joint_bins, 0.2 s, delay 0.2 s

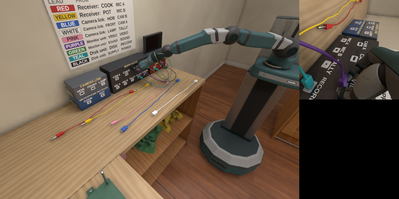R joints 51 73 39 8 -64, 592 -689 108, -6 -79 -61, 100 -8 2, 8, tips 15 31 124, 15 64 126, 6 45 63. Torso joints 650. Base. Camera 1198 -30 540, -58 -53 -62, -67 74 0

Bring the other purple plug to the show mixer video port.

128 128 128 128 128 48 128 128 128 128 128 128 128 128 132 128 128 128 128
